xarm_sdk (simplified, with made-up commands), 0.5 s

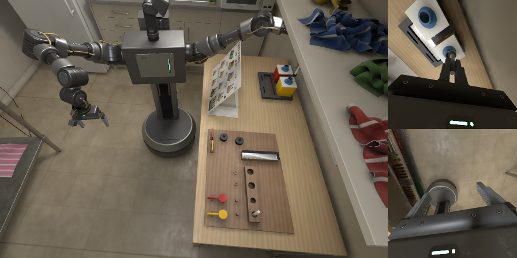R 511 -300 153, 0 0 -100, 0 -100 0, 110. L 208 848 223, 1 0 -100, 79 61 0, 11. Base. Camera 1082 143 949, -54 6 -84, 7 100 2
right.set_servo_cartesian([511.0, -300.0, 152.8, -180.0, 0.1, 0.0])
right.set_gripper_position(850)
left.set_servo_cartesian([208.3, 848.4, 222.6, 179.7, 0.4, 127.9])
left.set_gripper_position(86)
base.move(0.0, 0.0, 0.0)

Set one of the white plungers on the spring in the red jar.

right.set_servo_cartesian([510.8, -300.1, 153.0, -180.0, 0.0, 0.0])
left.set_servo_cartesian([98.0, 849.1, 226.5, 180.0, 0.1, 128.0])
left.set_gripper_position(52)
base.move(-0.2, 0.0, 0.0)
